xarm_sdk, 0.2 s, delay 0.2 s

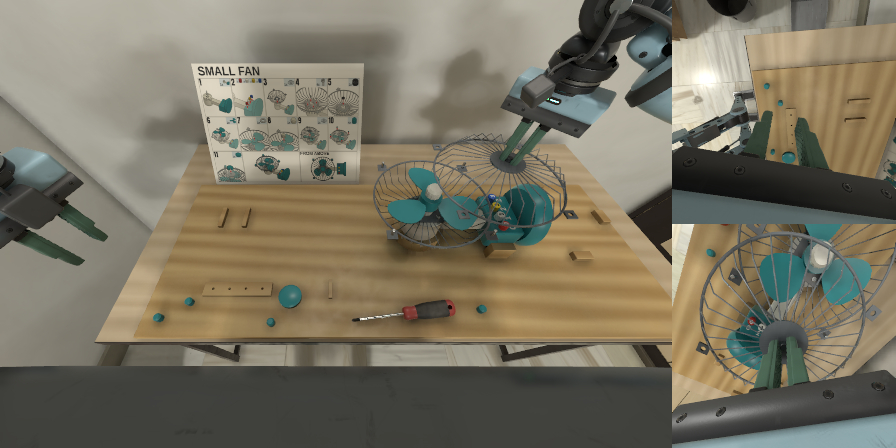R 546 -312 240, 1 0 -100, 70 72 1, 9. L 370 353 226, 0 0 -100, 96 -29 0, 29. Base. Head 0 55. Camera 201 0 516, 58 0 -82, 0 -100 0
right.set_servo_cartesian([546.5, -311.8, 239.9, 179.3, 0.4, 135.7])
right.set_gripper_position(68)
left.set_servo_cartesian([370.3, 352.9, 226.2, 180.0, 0.3, 72.9])
left.set_gripper_position(227)
base.move(0.0, 0.0, 0.0)
head.move(0.1, 54.7)

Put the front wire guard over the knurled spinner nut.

right.set_servo_cartesian([537.4, -226.7, 240.1, 179.1, 0.5, 135.8])
right.set_gripper_position(0)
left.set_servo_cartesian([370.2, 353.1, 226.0, 180.0, 0.3, 72.9])
base.move(0.1, -0.2, 0.0)
